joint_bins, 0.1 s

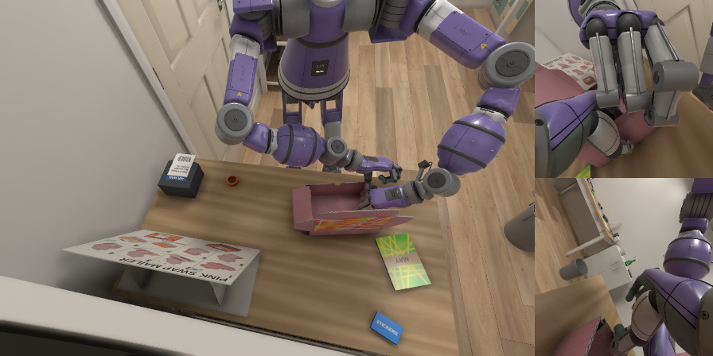R joints 89 18 -111 100 -11 -17 48, 403 175 81, 46 39 -80, -19 92 34, 28, tips 17 15 109, 17 73 108, 6 44 74, -10 40 66. L joints 101 43 -123 82 -27 37 80, 450 134 28, -1 -14 -99, 4 99 -14, 25, tips 15 -31 124, 21 -70 125, 4 -70 125, -12 -69 122. Torso joints 477. Base. Camera 813 -128 828, -53 -8 -84, 1 99 -10

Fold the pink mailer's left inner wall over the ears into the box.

130 128 127 130 130 126 128 66 128 129 128 128 128 128 128 128 128 128 128 128 128 128 128 129 128 128 128 14 128 122 125 128 131 127 128 130 128 128 129 128 128 128 128 128
